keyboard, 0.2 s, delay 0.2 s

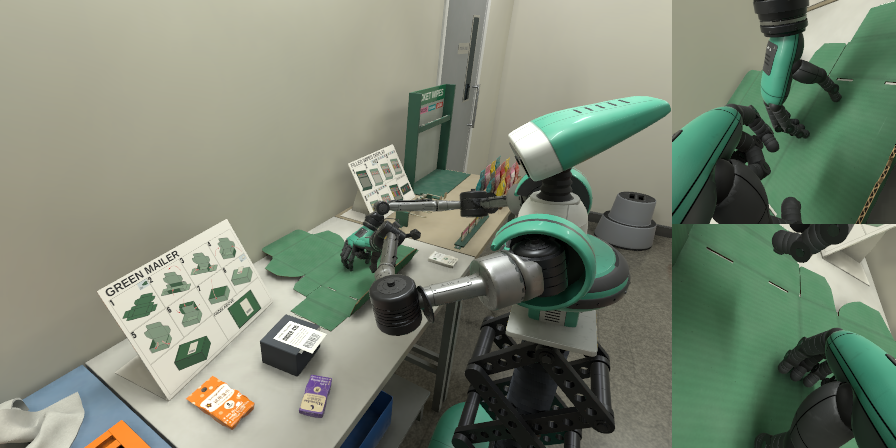R 78 741 1204, -2 100 2, -82 -1 -57, 62, tips 15 8 125, 21 85 126, 4 85 125, -12 85 122, -28 87 109. L 95 664 1077, -16 98 12, 37 17 -91, 29, tips 15 -16 107, 16 -78 108, 6 -44 74, -10 -40 66, -22 -39 59. Base. Camera 758, 0 43 90, 100 1 0

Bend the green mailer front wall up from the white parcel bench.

R> x16 thumb 0 11 -1 index -1 -6 0 middle 0 -4 -1 L> a7 f33 w1 k2 e13 j5
